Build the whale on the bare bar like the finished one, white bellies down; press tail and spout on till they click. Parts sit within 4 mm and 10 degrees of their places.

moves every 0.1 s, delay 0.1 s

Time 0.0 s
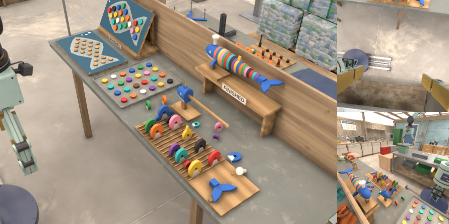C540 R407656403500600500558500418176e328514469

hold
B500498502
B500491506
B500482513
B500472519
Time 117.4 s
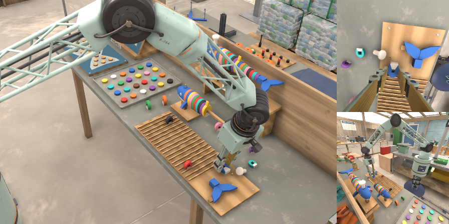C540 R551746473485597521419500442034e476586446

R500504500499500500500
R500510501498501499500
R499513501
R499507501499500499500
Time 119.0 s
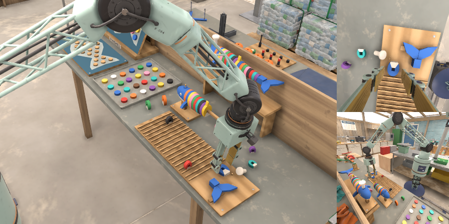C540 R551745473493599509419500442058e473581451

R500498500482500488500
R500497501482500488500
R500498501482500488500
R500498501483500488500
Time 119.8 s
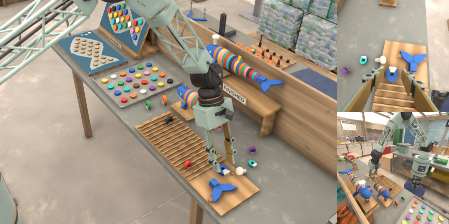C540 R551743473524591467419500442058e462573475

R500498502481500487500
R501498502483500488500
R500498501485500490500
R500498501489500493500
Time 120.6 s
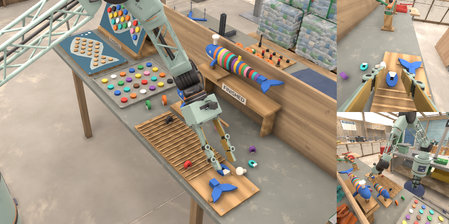C540 R550742474541571443419500442058e460581494

R500513500
R500524499500501500500
R500521500
hold
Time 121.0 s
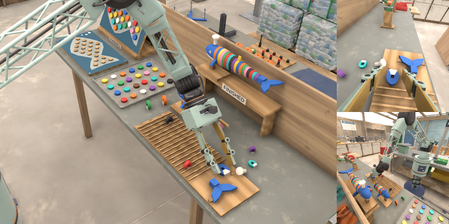C540 R551748474540571442418500442062e462585495

R499499500
hold
hold
hold
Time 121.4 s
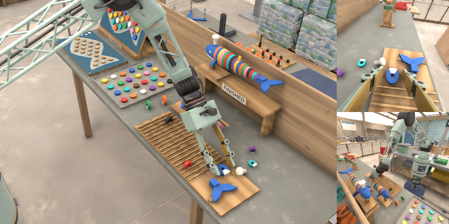C540 R550749473541571442418500442062e462587496

hold
R500500500500500500460
R500500500500500500460
R500500500500500500460
hold
R500500500500500500460
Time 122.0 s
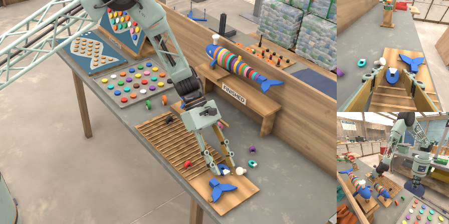C540 R550749474541571442418500442053e462587496

R500500500500500500460
R500500500500500500490
R500500500500500500490
R500498501500500500490
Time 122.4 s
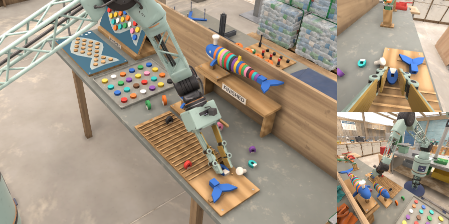C540 R550749474541571443418500442034e462587496

R502490504502500502490
R504483507506500504490
R506483509511500507500
R507489511515500510500
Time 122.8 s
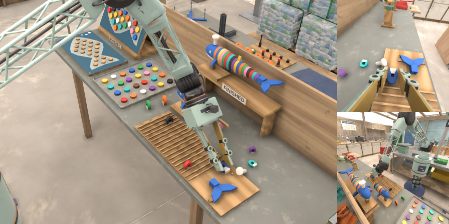C540 R551745475539573444418500442034e461583494

R508493512517500512500
R508494512518500513500
R508494511518500512500
R507494511519500512500
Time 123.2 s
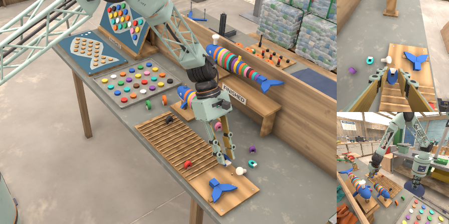C540 R553742480527588460418499443034e461577484

R507495511519499512500
R507496510519499512500
R507496510519500512500
R506496510519500512500
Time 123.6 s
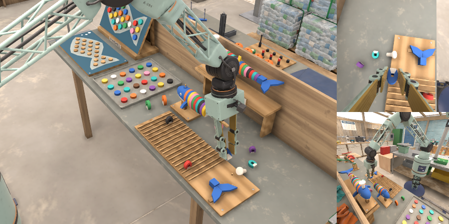C540 R556739484511598482419498442034e465576473

R506496510519500512500
R506496510519500512500
R507495510519500512500
R507496510519500512500
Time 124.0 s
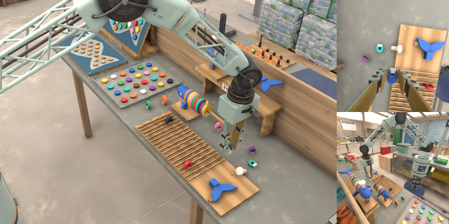C540 R558737488495600505419499442034e471582463

R506496510519500512500
R506496510519500512500
R507496511519501512500
R507495511519501512500
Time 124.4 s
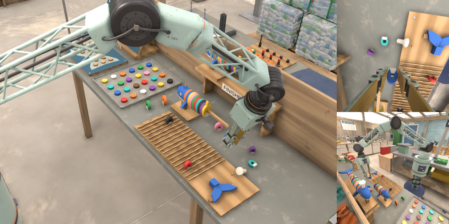C540 R561735492479594528419499441034e479594454

R507495512519501512500
R508495512519500512500
R507496512516500511500
R506497510514501509500
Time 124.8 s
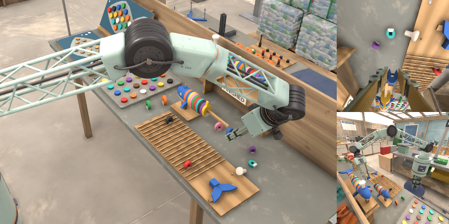C540 R564732497465581548419499441034e487614447

R503498506509501505500
R501500502
hold
hold
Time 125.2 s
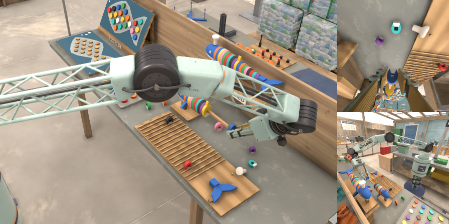C540 R565731500459571557419500441034e491627443

hold
hold
R496500505
R492499510
R491499511
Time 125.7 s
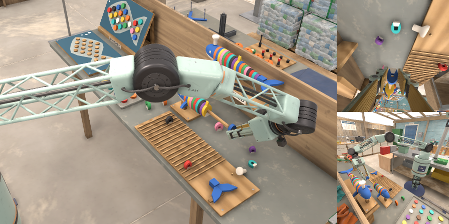C540 R565731501459571557419500442034e491626444

R494499509
R494500509
R491500513
R485501521
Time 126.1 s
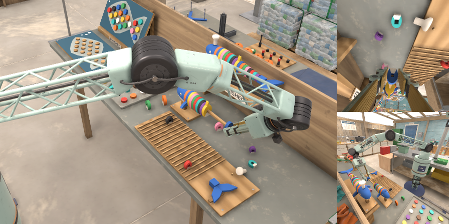C540 R563731504460571557418500442034e490621446

R478500529
R475500534500499502490
R477501531500499501490
R478499531500499500490
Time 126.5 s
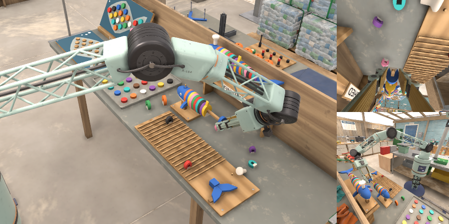C540 R555731514460571558418500442038e487614452

R478500530500499500490
R481499526
R486500518
R493499510
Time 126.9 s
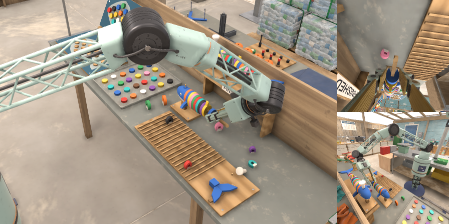C540 R547731526459571557419500442040e483607459

hold
hold
hold
R500499500500500500519
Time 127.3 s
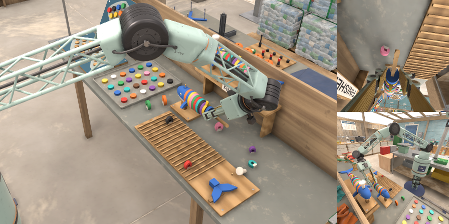C540 R545731528459571557419500442041e483606461

hold
R500498500
R500495500
R497483503500499498500
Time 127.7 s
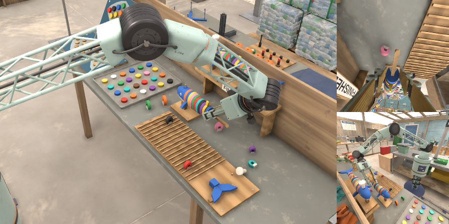C540 R545731528459571557419500442052e483606461

R493470507499496495500
R484464517498492490500
R476470527497488487500
R470480533497486485500
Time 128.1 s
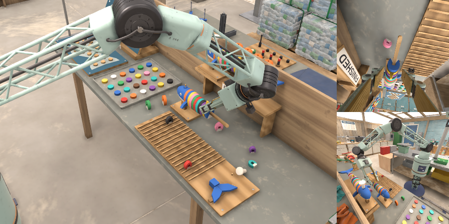C540 R542721531461574555422506438060e478595463

R471487533496485485500
R472493530496485486500
R473496530496485486500
R474497528495485487500
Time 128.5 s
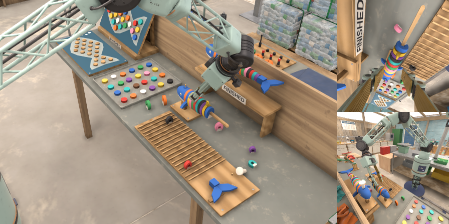C540 R530715545468583545439518423060e465577476

R475497528495485487500
R475497528495484488500
R475497528494484488500
R475497528494484488500
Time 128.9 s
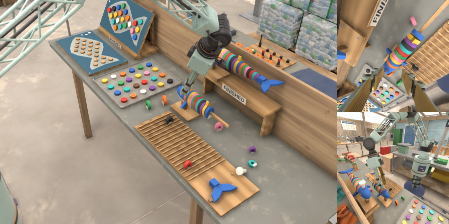C540 R519714556476591534461523411060e453567487

R474498528494483489500
R475501527493483490500
R475508527493483490500
R476517527493483490500
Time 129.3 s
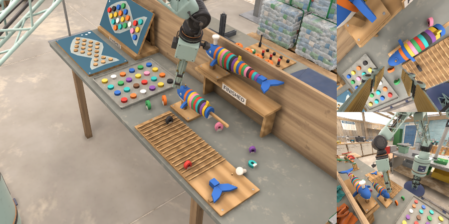C540 R509713568484596521487519403060e442561500

R478523524493483491500
R483535519492483492500
R487543514492483492500
R492543508493486493500
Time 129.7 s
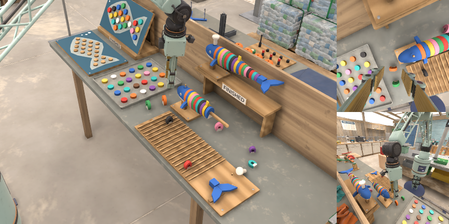C540 R500723577493599508513509401060e435564513

R496537504494489495500
R499522501497494497500
hold
hold
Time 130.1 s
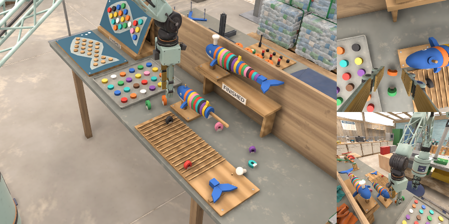C540 R498738580499600499530500405060e434573523

hold
R501513499501500502500
R501525499502499503500
R501531499502499503500
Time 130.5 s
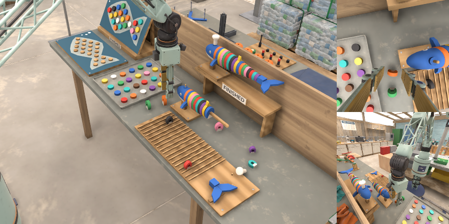C540 R498739580499600500530500405060e435573523

R500524500
R500513500
hold
hold
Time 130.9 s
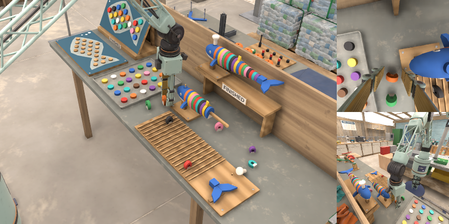C540 R498749580496600501531502405060e439580524

hold
hold
hold
R500501500501500500460
R500501500501500500460
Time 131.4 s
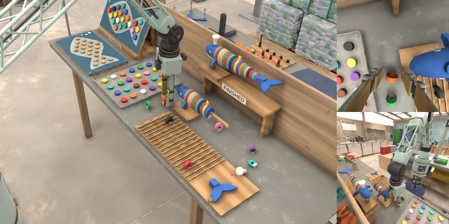C540 R498749580497600502530503405060e439580524

R500501500500500500460
R500501501500500500460
R499501501500500501460
hold
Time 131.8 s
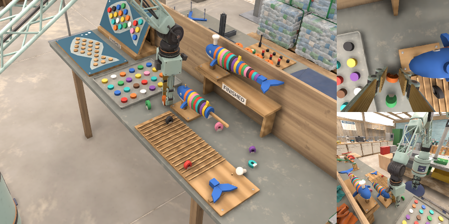C540 R498749580497600502530503405037e439580524

R500500500
hold
R500491500
R500476500499501500500
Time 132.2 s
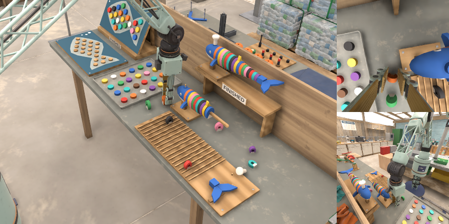C540 R498749580496600502530503405031e439580524

R501459498496504501500
R503449497493508503500
R506446494490511505500
R508445490489512505500
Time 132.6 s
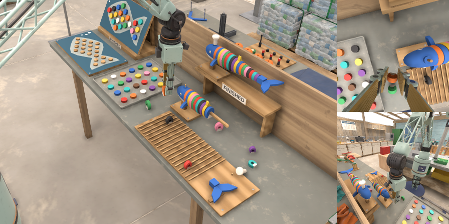C540 R499732579495600497523498403031e436573522

R513449484488513505500
R519455477487514504500
R526465469487515504500
R532479462488516503500
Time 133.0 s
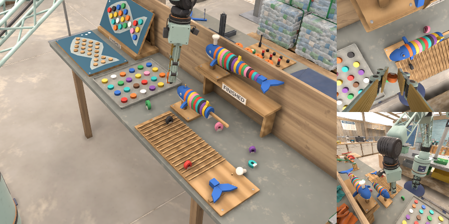C540 R505712572487598484504484401031e436571519

R536491457489516501500
R537500455489516499500
R536503455491516497500
R537504456493516495500
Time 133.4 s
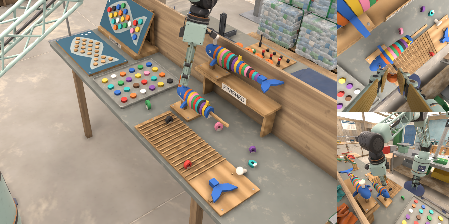C540 R519708555481595474482471406031e446579514

R537504455495516494500
R537503456497516493500
R537503456500516492500
R537502457502516491500
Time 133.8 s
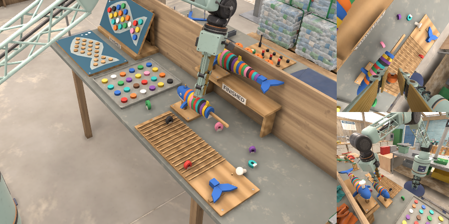C540 R534709537482595474459468415031e455583505

R537503457504516490500
R537503457505515490500
R536505457507515490500
R536510458508514490500
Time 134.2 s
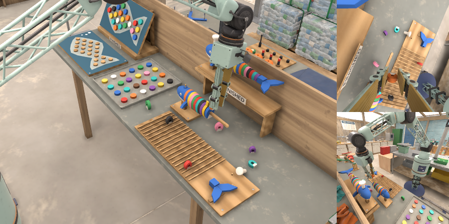C540 R549711519488598482437479425031e461580491

R532520461508513491500
R528531467508512492500
R520537476507511493500
R512537487506508494500
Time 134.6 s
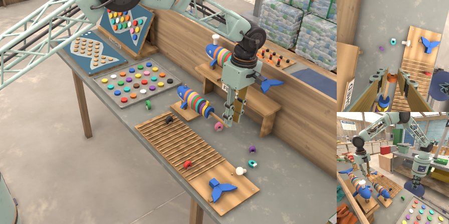C540 R562720504496600495423493437031e466579477

R504527495504505496500
R501513500
R500502501
hold
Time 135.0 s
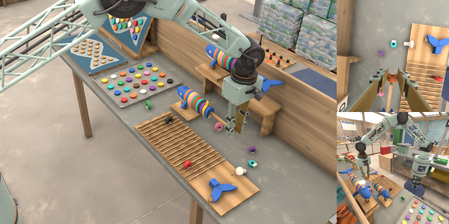C540 R564729502500600500419500442031e469582473

hold
hold
R496500506501500501500
R492500511502500501500
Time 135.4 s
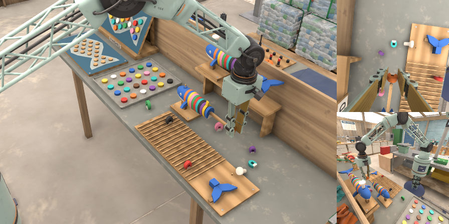C540 R564729502500600500419500442031e469582473

R491499512
R492499510
R491500513
R486500520501499502500
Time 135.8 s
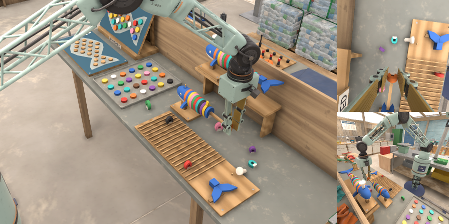C540 R561729506500600501418501442032e467580474

R478500530
R478500531
R476500533
R476500532
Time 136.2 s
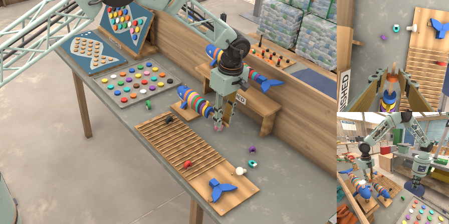C540 R553729518499600501419500441036e464578481

R481500526
R486500519
R493500510
hold
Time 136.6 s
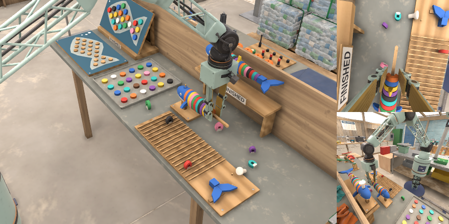C540 R546729527499600501419500441038e459575487

R499500501
hold
R500500500500500500519
hold
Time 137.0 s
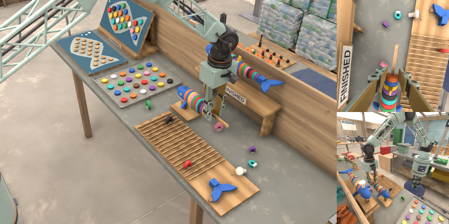C540 R545729528499600501419500441038e459575487

R500499501
R500498500
R500496500
R499484501500498500500
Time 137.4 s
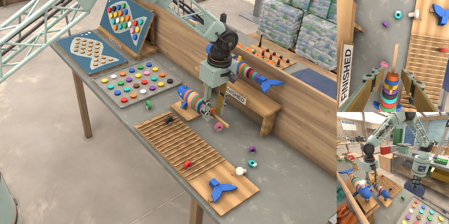C540 R545728528499600501419500441057e459575488

R495470503500495500500
R484460510500489500500
R472463518500484500500
R464477525500481500500
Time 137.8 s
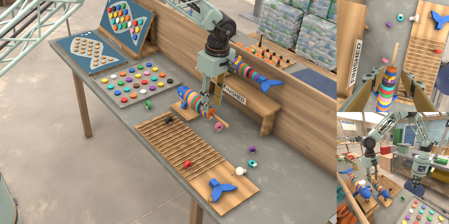C540 R541716530499600502426501433057e454568487

R460490527500480500500
R461501526499480501500
R463505525499480501500
R464507524500480501500
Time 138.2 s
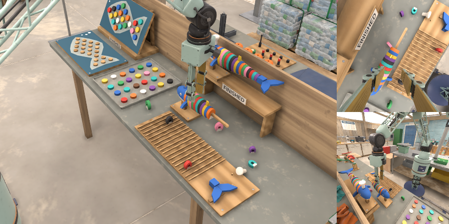C540 R525713541500600501448501415057e443558492

R465507523500480501500
R466505523500480501500
R467506523500480501500
R466506522500481501500
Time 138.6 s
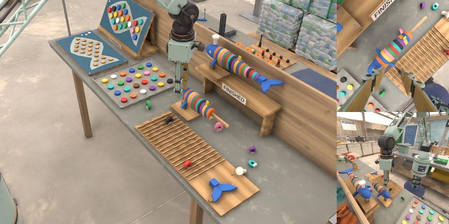C540 R511715551500600500475500403057e436555499

R466506523500481501500
R466507523500480501500
R465508523500480501500
R465512524501480501500
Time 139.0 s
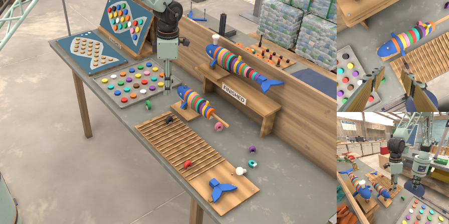C540 R497718560500600500503500400057e430553506

R465517524501481501500
R467528522500481501500
R471536519500481500500
R481539512501484500500
